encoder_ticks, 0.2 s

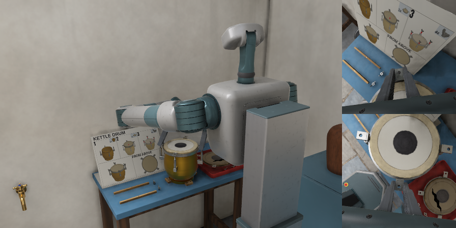R joints 80 35 -98 128 -115 77 51, 481 -91 216, 14 14 -98, 70 -71 0, 22. L joints 76 17 -90 95 -124 100 122, 655 79 215, 28 28 -92, 70 -71 0, 22. Torso joints 827. Base. Camera -806 794 950, 83 -45 -33, -48 -88 -3
2956,2452,933,3508,745,2926,2630,22,2911,2238,1024,3125,639,3180,3433,22,827,0,0,2048

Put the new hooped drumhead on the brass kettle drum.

2951,2449,932,3503,744,2926,2632,0,2907,2239,1024,3124,636,3175,3431,0,827,0,0,2048
